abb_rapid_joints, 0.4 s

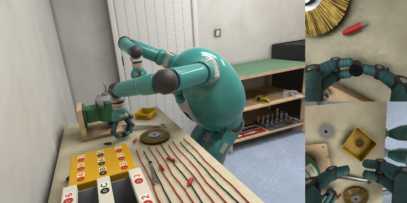R joints 140 57 -86 125 116 -80 -83, 351 -51 960, -1 -1 -100, -100 3 1, 22, tips 0 -20 130, 12 19 131, -12 19 131. L joints 110 64 -84 103 -86 79 94, 513 163 818, 0 0 -100, 86 51 0, 14, tips 0 18 129, 12 -13 131, -12 -13 131. Torso joints 379. Base. Camera 613 1166 1282, -25 -92 -29, -95 29 -12
T_ROB_R: MoveAbsJ [140.2,56.6,-86.1,124.9,115.7,-79.9,-83.1], vmax, fine, tool0;
T_ROB_R: g_MoveTo 22.3;
T_ROB_R: Set_thumb [0.0,-20.2,129.9];
T_ROB_R: Set_index [11.5,19.2,130.5];
T_ROB_R: Set_middle [-11.5,19.2,130.7];
T_ROB_L: MoveAbsJ [110.3,63.8,-84.0,103.3,-86.4,78.7,94.2], vmax, fine, tool0;
T_ROB_L: g_MoveTo 14.2;
T_ROB_L: Set_thumb [0.0,18.1,128.7];
T_ROB_L: Set_index [11.5,-13.0,130.7];
T_ROB_L: Set_middle [-11.5,-13.3,130.8];
Set_torso [379.1];
Set_base [0.0,0.0,0.0];

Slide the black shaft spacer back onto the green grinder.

T_ROB_R: g_MoveTo 22.7;
T_ROB_R: Set_index [11.5,19.6,130.7];
T_ROB_R: Set_middle [-11.5,19.5,130.7];
T_ROB_L: MoveAbsJ [110.9,64.0,-83.6,103.4,-85.8,79.4,93.1], vmax, fine, tool0;
T_ROB_L: g_MoveTo 0.1;
T_ROB_L: Set_thumb [0.0,11.5,125.6];
T_ROB_L: Set_index [11.5,-6.9,127.6];
T_ROB_L: Set_middle [-11.5,-6.2,127.0];
